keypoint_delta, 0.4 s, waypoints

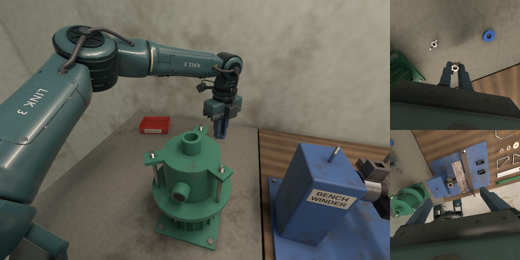R 329 37 206, 0 100 0, 93 0 -36, 110. L 81 320 449, 0 100 0, 83 0 55, 16. Base. Head 21 34. Camera 418, 0 57 82, 100 0 0

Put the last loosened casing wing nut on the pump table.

R500500500 L502577507490500492511500511 B500500500
